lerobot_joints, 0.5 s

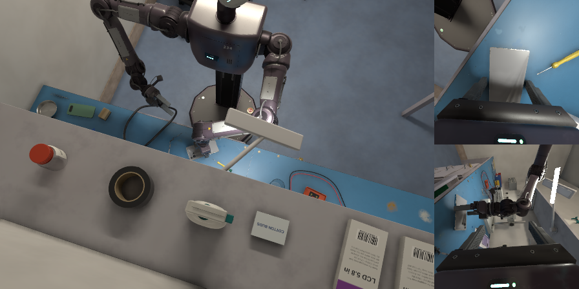R joints 18 94 -77 123 30 44 -35, 353 -185 228, 41 91 0, 0 0 100, 96. L joints 82 9 -114 83 -64 -5 -69, 438 4 22, 0 0 -100, 81 59 0, 86. Torso joints 743. Base. Camera 808 186 1459, -27 -8 -96, -29 96 0
{"right_j1.pos": 17.5, "right_j2.pos": 93.6, "right_j3.pos": -77.2, "right_j4.pos": 122.6, "right_j5.pos": 30.5, "right_j6.pos": 43.9, "right_j7.pos": -35.3, "right_grip.pos": 88, "left_j1.pos": 81.6, "left_j2.pos": 8.6, "left_j3.pos": -113.9, "left_j4.pos": 82.6, "left_j5.pos": -64.2, "left_j6.pos": -5.2, "left_j7.pos": -69.2, "left_grip.pos": 79, "t1.pos": 743.2, "forward.pos": 0.0, "left.pos": 0.0, "turn_left.pos": 0.0}

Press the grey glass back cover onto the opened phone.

{"right_j1.pos": 17.5, "right_j2.pos": 93.6, "right_j3.pos": -77.2, "right_j4.pos": 122.6, "right_j5.pos": 30.5, "right_j6.pos": 43.9, "right_j7.pos": -35.3, "right_grip.pos": 88, "left_j1.pos": 82.6, "left_j2.pos": 8.6, "left_j3.pos": -113.2, "left_j4.pos": 83.2, "left_j5.pos": -65.2, "left_j6.pos": -4.6, "left_j7.pos": -68.8, "left_grip.pos": 74, "t1.pos": 743.2, "forward.pos": 0.0, "left.pos": 0.0, "turn_left.pos": 0.0}
